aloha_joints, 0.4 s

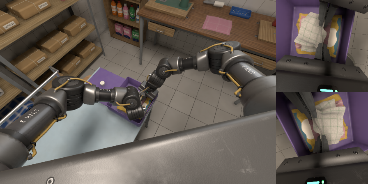R joints 66 26 -108 87 -41 -9 9, 479 -119 67, 2 35 -94, 70 66 26, 3. L joints 60 -7 -111 85 -61 -55 127, 417 -70 71, 44 -12 -89, -70 -66 -26, 3. Torso joints 938. Base. Head -12 60. Camera 116 -14 797, 49 -10 -87, -21 -98 0
[1.041, -0.130, -1.944, 1.488, -1.066, -0.962, 2.219, 0.03, 1.153, 0.461, -1.886, 1.517, -0.724, -0.164, 0.155, 0.03, 0.938, 0.000, 0.000, 0.000, -0.209, 1.047]

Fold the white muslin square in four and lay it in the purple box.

[1.015, -0.180, -1.940, 1.434, -1.155, -1.001, 2.263, 0.12, 1.124, 0.508, -1.882, 1.567, -0.645, -0.208, 0.105, 0.17, 0.938, 0.000, 0.000, -0.001, -0.212, 1.046]
